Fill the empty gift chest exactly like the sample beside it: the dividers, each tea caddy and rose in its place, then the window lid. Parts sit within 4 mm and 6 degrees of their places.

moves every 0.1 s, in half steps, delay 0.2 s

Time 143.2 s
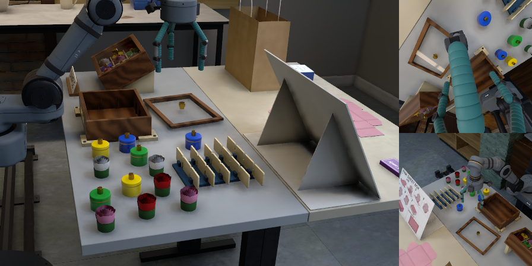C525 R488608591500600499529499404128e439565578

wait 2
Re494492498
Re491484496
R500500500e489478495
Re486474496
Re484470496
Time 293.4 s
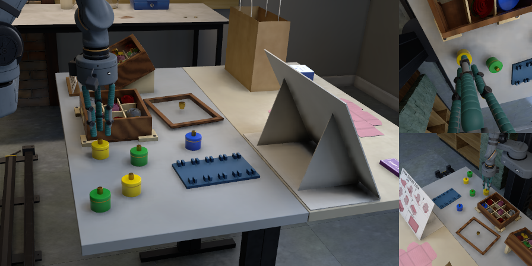C525 R440638541501600500570500571027e424511522

hold
R500512500
R500524500
R500528500e510520513
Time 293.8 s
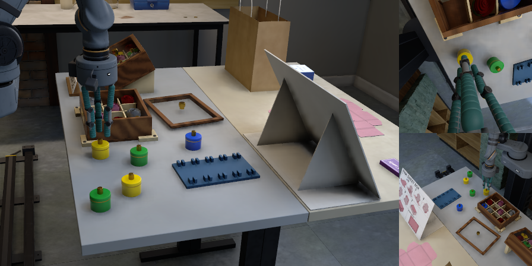C525 R440639541500600499570500571027e425512523

R502524501e509518510
R500514500e506510507
Re498506499
hold
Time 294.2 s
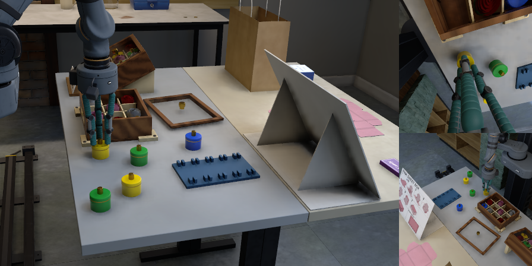C525 R440644541500600499570500571027e427515526

R498500499500500500473
R500500500
hold
hold
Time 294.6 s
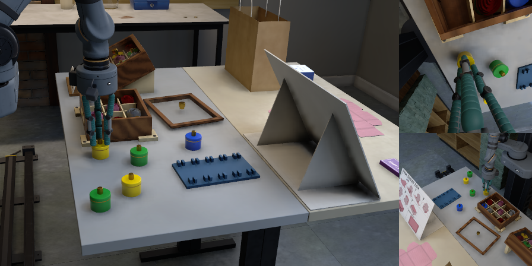C525 R440644541500600499570500571019e426516525

hold
hold
hold
hold
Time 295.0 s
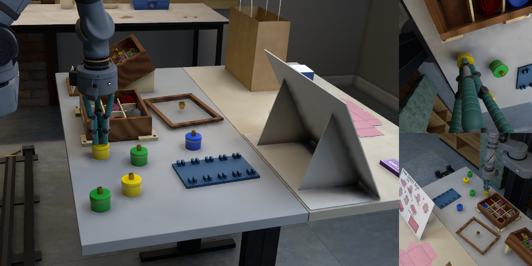C525 R440644541500600499570500571012e426515525

R500484500
R500464500
R500440500
R500424504
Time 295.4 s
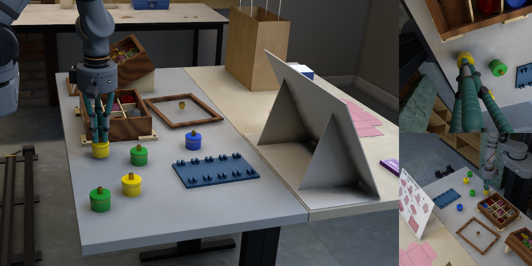C525 R440640541500600499570500571012e425513523

R496426516499498502500
R492440534
R487462562500494500500
R482482584500492500500
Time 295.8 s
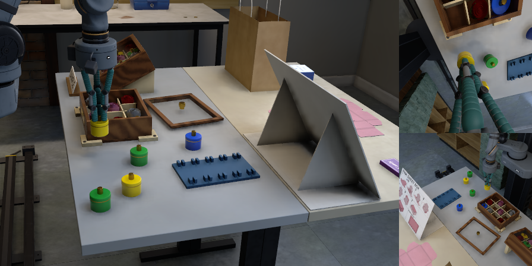C525 R440625544500600499570500572012e418504517

R479496591499492502500
R481504585500492500500
R486506564502492501500
R489506541
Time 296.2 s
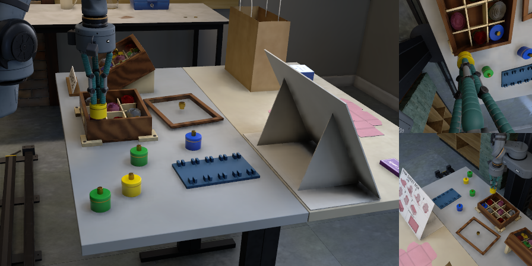C525 R436623563501600498565501576012e418506528

R496504520
hold
hold
hold
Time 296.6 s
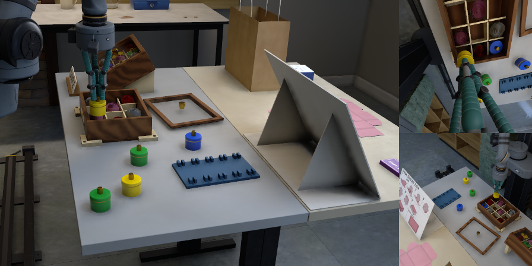C525 R435624568500600499564501577012e419507532

hold
R500502500
R501506503502498501500
R502514501
R501524498
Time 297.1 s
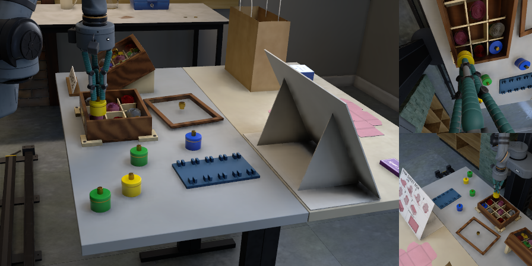C525 R435624569500600500564500577012e419507533

R500532500
R500536500501500498500
R500536500
R498536499e503526514
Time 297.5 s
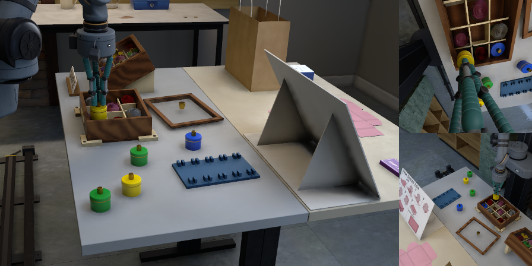C525 R435630569500600500563500578012e421510536

R500536500e503526512
R501534498e508522517
R501530498
R501524498
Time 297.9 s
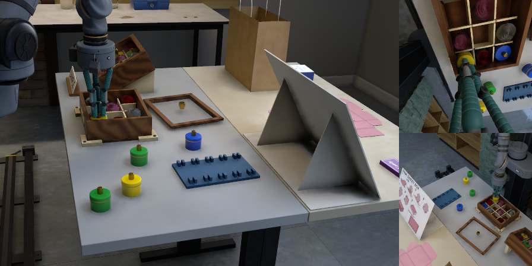C525 R435638568500600500563500578012e422516540

R498512499
hold
R499510497
hold
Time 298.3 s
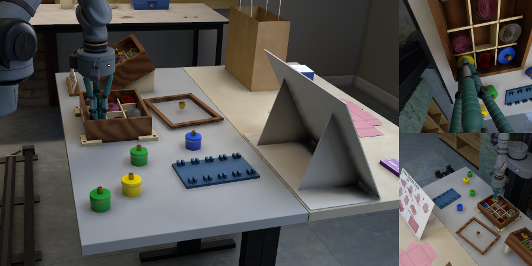C525 R435641569501600501563499577012e423517541

hold
R499506497
R499504497497500501510
R499504497497500501507
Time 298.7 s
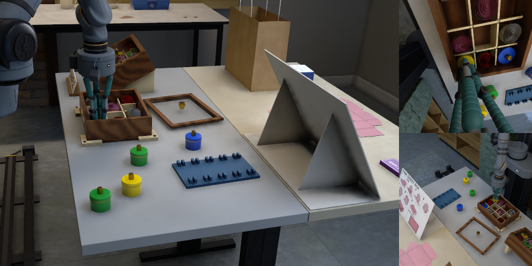C525 R435641569500600501563499577012e423517541

R500502500500500500500
hold
hold
hold
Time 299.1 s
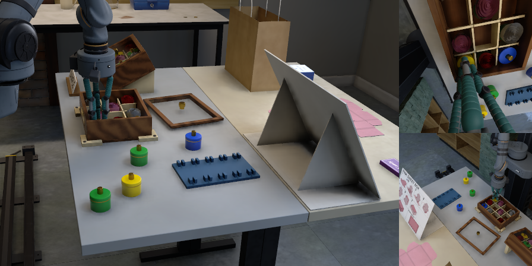C525 R435642568500600500563500577019e423517541

R500484500
R501468498
R508458491
R520458478500500500508
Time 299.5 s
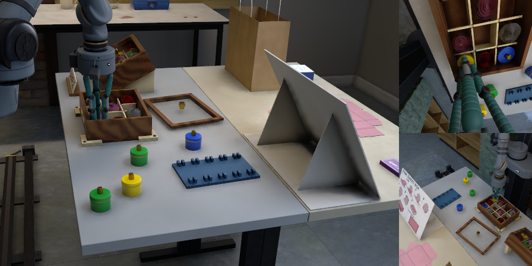C525 R435638568500600500563499577019e422515539

R539474458
R557492442
R565506434
R566512432498500499500
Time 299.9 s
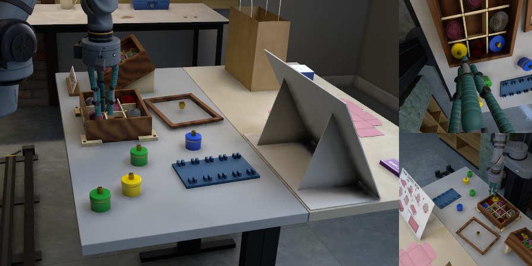C525 R443632560500600501563499577027e424511530

R566516432
R567516433
R564514436
R556514439
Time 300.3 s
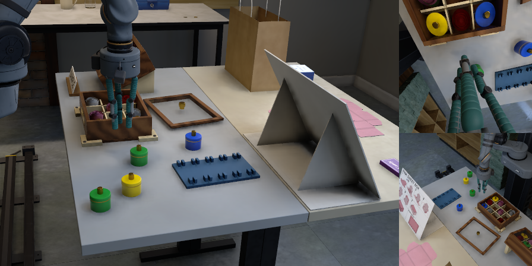C525 R457636545500600500563500578027e433513523

R543510455
R530506471496500498500
R514502487
R503502497
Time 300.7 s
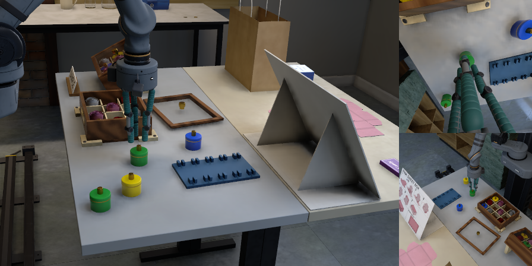C525 R467638534499600500563501578027e439516517

hold
R500500500
hold
R498502499
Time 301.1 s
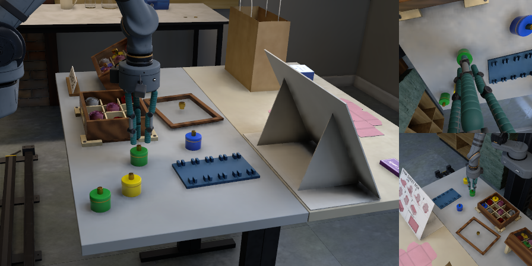C525 R467638534500600499563501577027e439516517

R496506498
R496514498
R500522500
R500524500e506518502
R500522500
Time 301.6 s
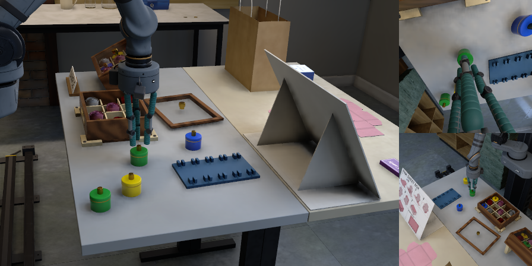C525 R467640534500600499563501578027e441517518

R498512499501502498500
hold
hold
R500500500500500500473
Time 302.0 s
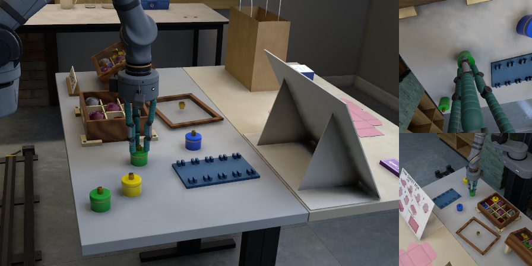C525 R467644534501600499564500577027e441520518

hold
hold
hold
hold
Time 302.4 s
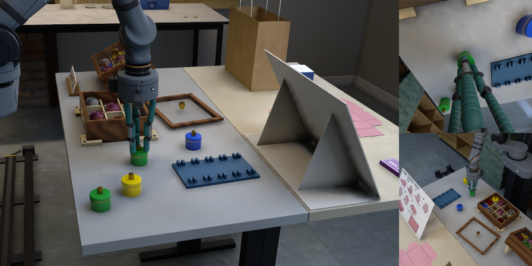C525 R467644534501600499564500577019e441520518

hold
hold
hold
hold
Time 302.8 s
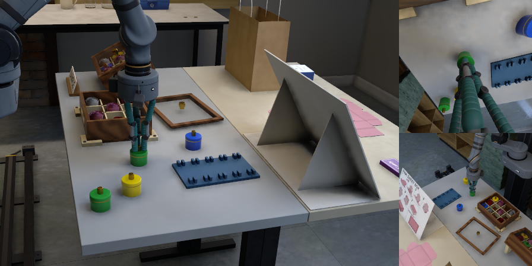C525 R467644534501600499564500577012e441520518

hold
R500482500
R500460500
R500436500
R498422506
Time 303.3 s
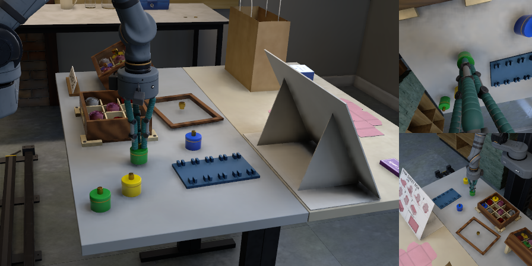C525 R467640534501600499564500577012e439517517

R490430524
R479446545
R467468573499498502500
R459488591
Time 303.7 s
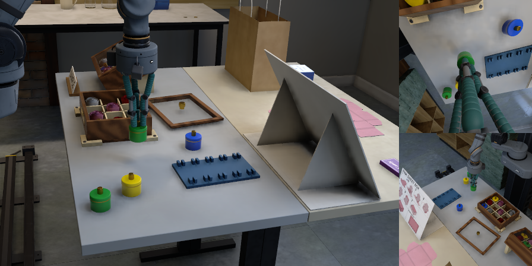C525 R465625539501600499564500577012e431509515

R456498599
R456500599
R455502596
R455502596
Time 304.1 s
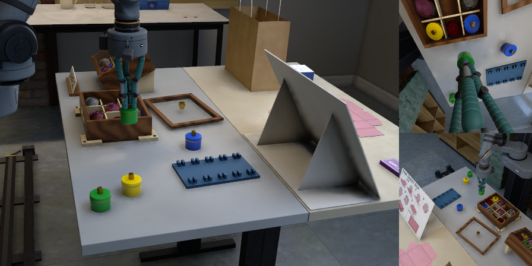C525 R456623559501600498563501577012e428509528

R458502593
R459502587e490516550
R467502567502500501500
R479500543
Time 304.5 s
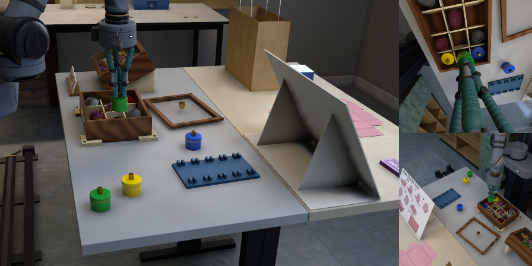C525 R446624580501600498563501577012e426511541

R491498522
hold
R500500500502500501500
R501500498
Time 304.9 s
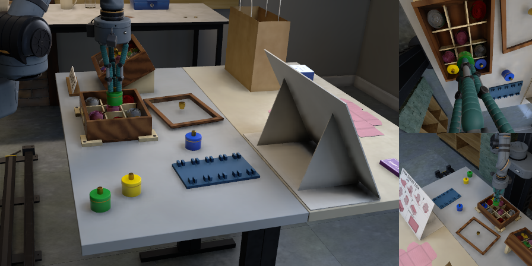C525 R444624586501600499563500577012e425513545

hold
hold
R502502501
R503506499
R503516499
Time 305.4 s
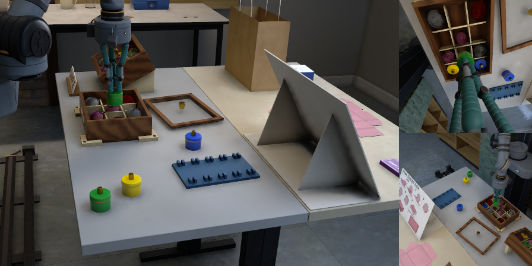C525 R444624586501600499563500577012e425513545

R501524498
R500532500502500501500
R500536500
R500536500
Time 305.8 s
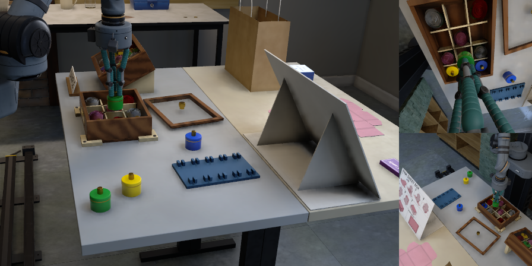C525 R444629586500600500563500577012e427515547

R500538500
R501536498
R501534498
R498530499
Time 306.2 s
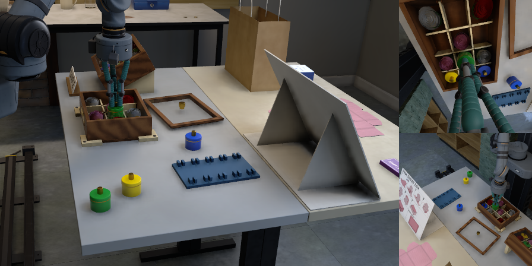C525 R444637586500600500563500577012e428519551

R500524500
R500514500
hold
hold
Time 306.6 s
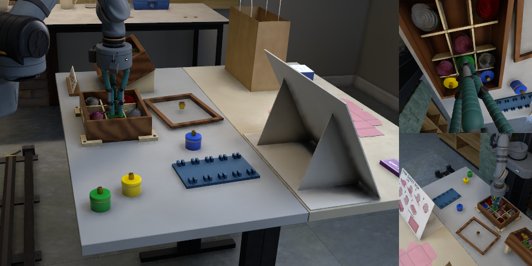C525 R444642586500600500563500577012e429522553

R501506498497500501510
R501506498497500501507
R501504498500500500500
hold
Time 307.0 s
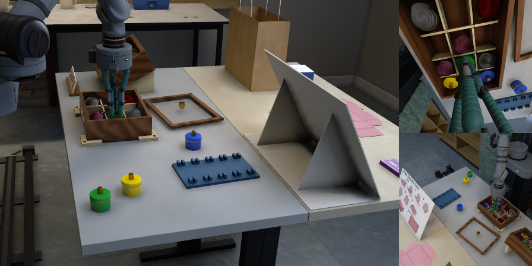C525 R444643586500600499563501577017e429523553

hold
hold
R500482500
R503464499
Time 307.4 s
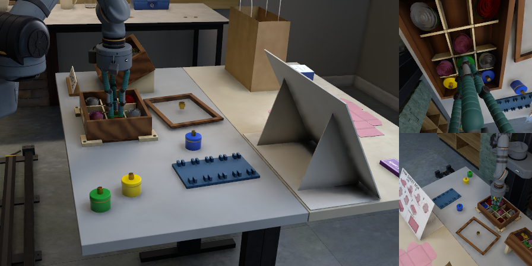C525 R444643586500600500563500577018e429522553

R510448496
R522446490500500500508
R550462480
R579484468
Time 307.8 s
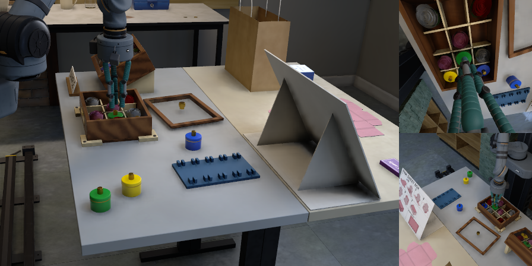C525 R446633585500600500563500577019e429517548

R593504461
R596514458
R596516458e554530480
R598516459e553534477
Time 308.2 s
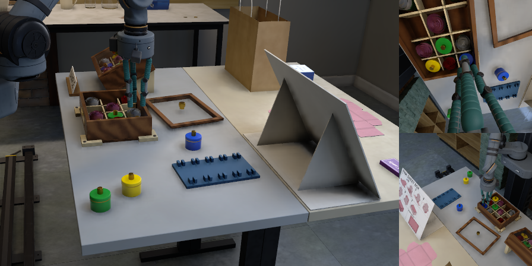C525 R465632577499600500563501577027e439518543

R596516458499500497500
R596516458
R593516461
R585514464
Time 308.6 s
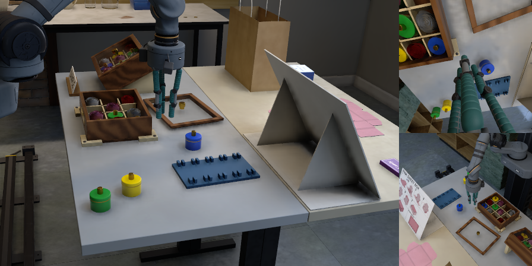C525 R486635567499600499563501577027e451526538

R566510472
R547508481
R523504492
hold
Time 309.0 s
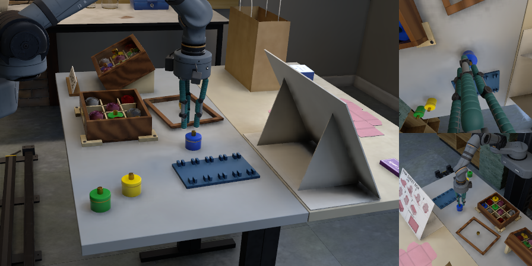C525 R501638561499600499563501577027e460531536

hold
hold
R503502499
R504506500
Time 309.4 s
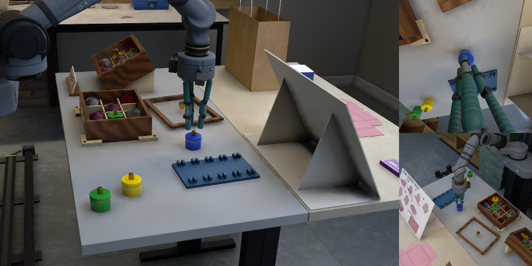C525 R502638560500600499563501577027e460532536

R503514499
R500520500
R500524500
R500524500
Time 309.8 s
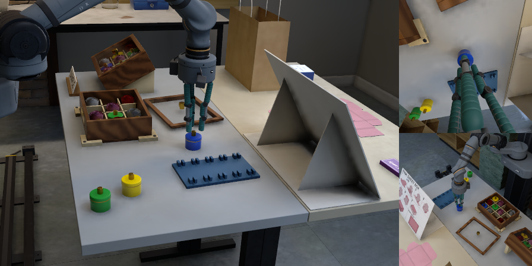C525 R502641560500600499563501577027e461533536

hold
R500504500
hold
R500500500498500499473
